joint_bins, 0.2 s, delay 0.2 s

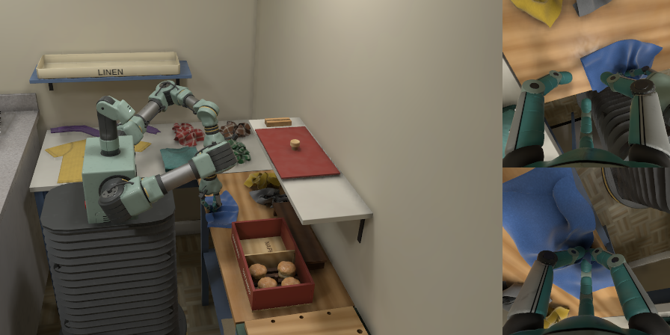R joints 113 0 -115 108 -99 72 142, 401 60 16, 9 0 -100, -50 87 -5, 1, tips 0 -11 145, 2 3 145, -10 6 144. L joints 118 52 -106 119 -100 86 -30, 452 197 134, 17 -22 -96, 30 -92 26, 50, tips 0 33 147, 28 -16 147, -29 -17 146. Torso joints 207. Base. Camera 127 -1621 1156, 22 85 -49, 97 -22 4

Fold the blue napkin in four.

133 122 125 139 107 129 153 23 128 128 128 128 128 128 128 128 128 127 116 125 120 130 127 109 90 128 128 128 128 128 128 128 128 128 128 128 128 128
